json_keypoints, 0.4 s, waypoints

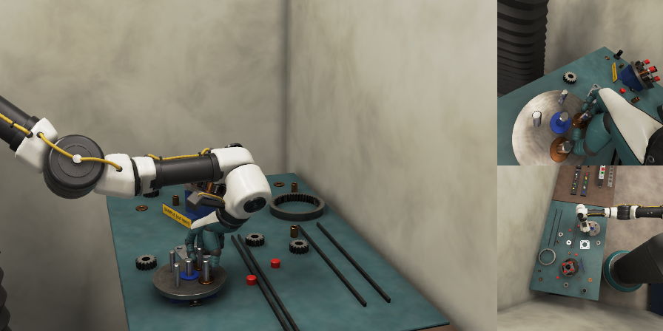R 388 -460 878, -22 2 -97, 26 97 -4, 22, tips 17 20 106, 17 71 108, 6 45 65, -10 42 58, -22 41 52. Base. Camera -375 -1302 1491, 69 64 -33, 68 -74 -1
{"arm": {"points": [414.4, -463.1, 994.8, 382.2, -480.7, 878.7, 393.1, -439.8, 877.2], "thumb": [17.3, 20.5, 106.4], "index": [17.4, 71.3, 108.0], "middle": [6.3, 44.6, 64.7], "ring": [-10.3, 41.6, 57.8], "little": [-21.6, 41.1, 52.4]}, "base": [0.0, 0.0, 0.000]}

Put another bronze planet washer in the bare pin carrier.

{"arm": {"points": [414.4, -462.7, 1004.2, 382.3, -479.6, 888.0, 392.9, -440.1, 886.5], "thumb": [16.2, 21.1, 106.9], "index": [16.4, 71.8, 108.0], "middle": [6.3, 43.5, 73.6], "ring": [-10.3, 40.5, 64.2], "little": [-20.9, 39.2, 59.1]}}
